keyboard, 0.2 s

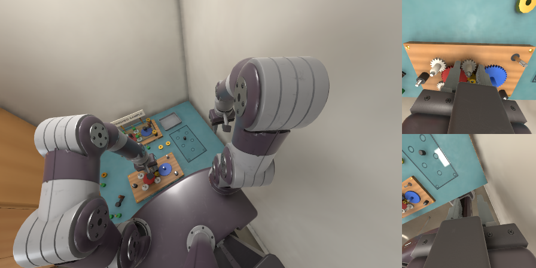R 85 521 349, 1 100 0, 97 -1 26, 36. L -268 720 223, 0 100 0, 92 0 39, 36. Base. Camera 766, 0 85 52, 100 0 0

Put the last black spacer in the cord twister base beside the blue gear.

L> a1 r11 w1
